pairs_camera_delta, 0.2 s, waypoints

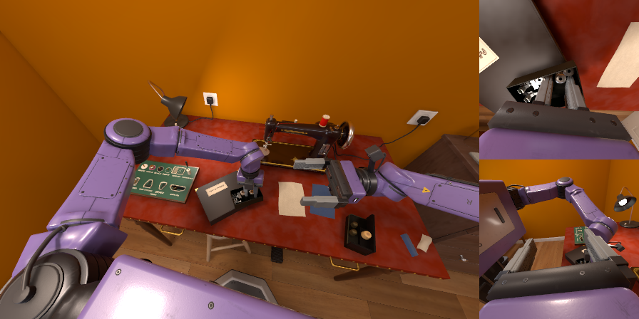R 155 54 424, -100 1 8, 4 -78 63, 94. L 48 137 708, 7 72 69, 98 9 -20, 26. Base. Camera 695, 0 -63 -78

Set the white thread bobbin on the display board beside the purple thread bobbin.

R: position x=+0 y=+0 z=+0 | L: position x=+0 y=+0 z=+0 grip=-13 | base forward=+0 left=+0 turn_left=+0.0
